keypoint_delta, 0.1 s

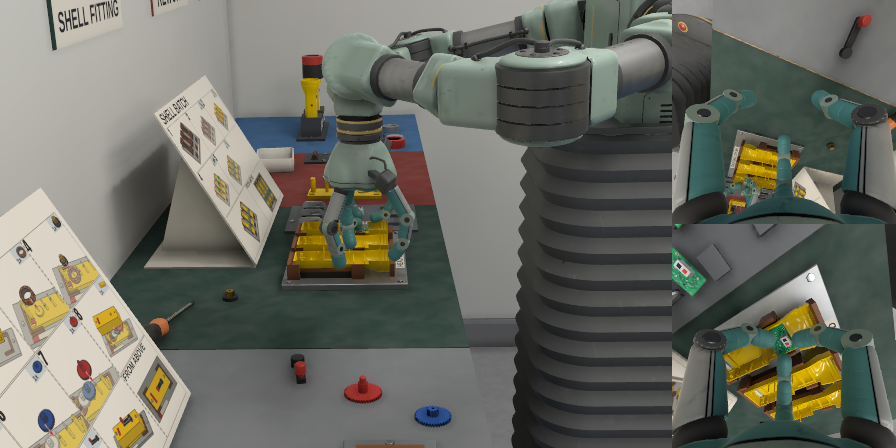R 36 474 1468, 5 100 5, 46 3 -89, 24, tips 0 -19 132, 16 9 133, -18 11 132. L 23 392 1101, 0 100 0, -66 0 -75, 70, tips 0 44 147, 38 -21 147, -37 -21 147. Base. Camera 519, -1 31 95, 100 3 0

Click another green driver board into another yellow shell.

R501478532503501488494500506t500505498i494497497m506496497 L500500500503500503497500496t500500500i500500500m499500501
